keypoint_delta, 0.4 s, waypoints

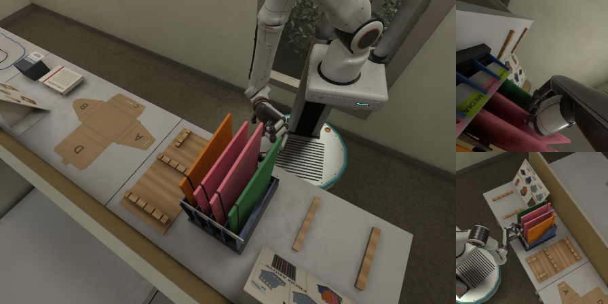R 71 647 366, -50 -8 -86, 86 -6 -50, 2, tips 21 53 176, 34 76 178, 10 78 178, -15 61 80, -31 59 72. Base. Camera 874, -4 86 50, 100 5 0

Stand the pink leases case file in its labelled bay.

R500506500504500499497501503t505533486i496485494m497484492r500500499l501499501
